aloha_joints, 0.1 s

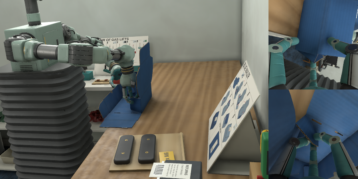R joints 88 20 -102 94 -120 87 53, 513 -46 54, 6 7 -100, -100 7 -5, 0, tips 0 -5 145, 10 2 144, -5 3 146. L joints 19 70 -50 129 -123 20 13, 407 176 69, 51 -74 -44, 57 -10 82, 82, tips 0 49 146, 42 -25 147, -43 -25 146. Torso joints 343. Base. Camera 920 -1463 583, -26 92 -30, 97 24 -9
[0.334, 1.230, -0.872, 2.258, -2.143, 0.343, 0.231, 0.58, 0.000, 0.049, 0.146, 0.042, -0.025, 0.147, -0.043, -0.025, 0.146, 1.541, 0.355, -1.777, 1.635, -2.094, 1.513, 0.922, 0.00, 0.000, -0.005, 0.145, 0.010, 0.002, 0.144, -0.005, 0.003, 0.146, 0.343, 0.000, 0.000, 0.000]

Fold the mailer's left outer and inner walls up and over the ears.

[0.571, 1.208, -1.052, 2.147, -1.629, 0.405, -0.299, 0.58, 0.000, 0.049, 0.147, 0.043, -0.024, 0.147, -0.043, -0.025, 0.147, 1.531, 0.355, -1.780, 1.637, -2.099, 1.506, 0.929, 0.25, 0.000, 0.021, 0.127, -0.021, -0.012, 0.118, 0.027, -0.016, 0.114, 0.343, 0.000, 0.000, 0.000]
